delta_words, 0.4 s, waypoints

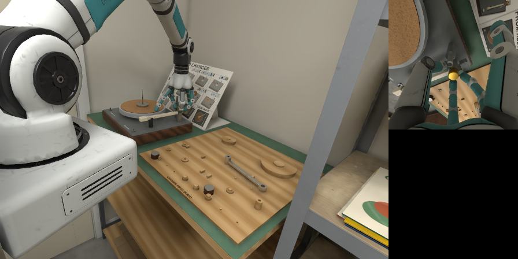R -38 320 932, 0 100 0, 75 0 -66, 33, tips 0 -24 146, 99 -32 139, 14 19 146, -15 20 146, -101 -33 139. Base. Camera 436, 3 41 91, 100 -8 0

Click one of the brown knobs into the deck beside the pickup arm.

R right 1 up 19 near 5 tipaway 0 open 12t500494500i513496491m502504500r498504501l489497491 B500500500
